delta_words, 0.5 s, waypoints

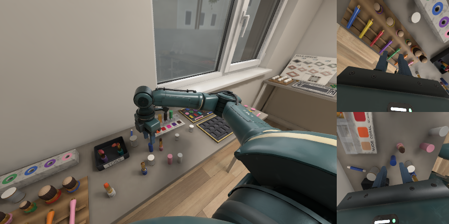R -85 385 342, -1 100 1, 71 1 -70, 35. L -447 310 46, 0 100 1, 44 -1 90, 30. Base. Camera 472, 0 57 82, 100 0 0

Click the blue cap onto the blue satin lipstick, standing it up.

R down 52 tipaway 0 L right 0 B500500500
